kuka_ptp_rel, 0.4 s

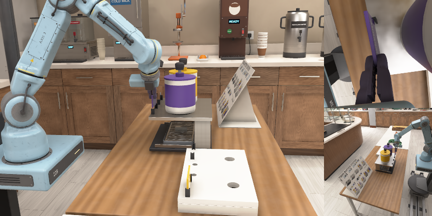R joints -37 23 -32 113 32 65 48, 490 182 213, 0 46 -89, 100 -1 -1, 4. Torso joints 477. Base. Camera 693 -954 477, -14 95 -26, 99 14 -3

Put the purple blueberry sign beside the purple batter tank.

PTP_REL {A1 0.67, A2 0.16, A3 0.59, A4 0.48, A5 1.38, A6 -0.20, A7 -1.46}
GRIP(0.3)
